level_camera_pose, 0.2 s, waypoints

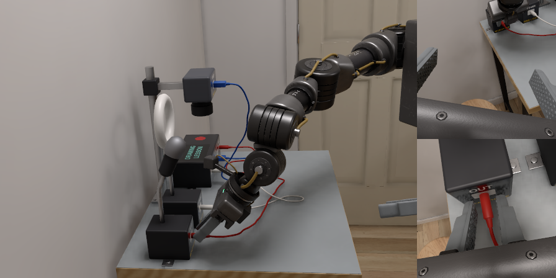R -53 527 862, -66 74 11, 16 0 99, 24. L 275 396 682, -91 25 34, 41 42 81, 110. Camera 578, -2 35 94, 100 7 0
R487632466434574511516500599024 L569599421409525534541542581110

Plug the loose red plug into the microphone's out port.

R491628465434575511516500599024
